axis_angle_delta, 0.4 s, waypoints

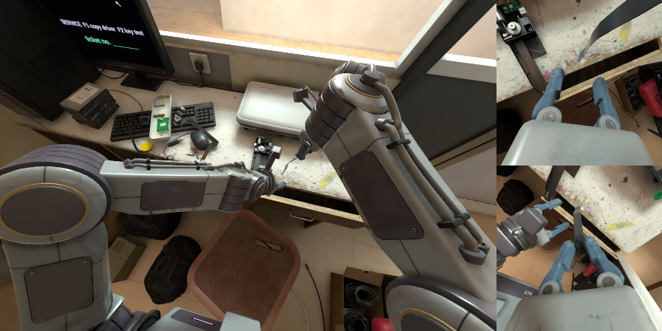R 463 -67 988, 5 7 -100, 82 -58 0, 14. L 438 -17 848, 52 -36 -78, -57 -82 0, 44. Base. Camera 222 15 1326, 45 11 -89, 24 -97 0

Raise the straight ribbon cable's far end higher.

right position: 0.0 0.0 0.0; rotation: 0.64 -0.57 0.52 0.5; gripper: 0.0
left position: 2.3 -1.6 -0.9; rotation: -0.56 0.07 0.83 0.2
base: 0.0 0.0 0.0
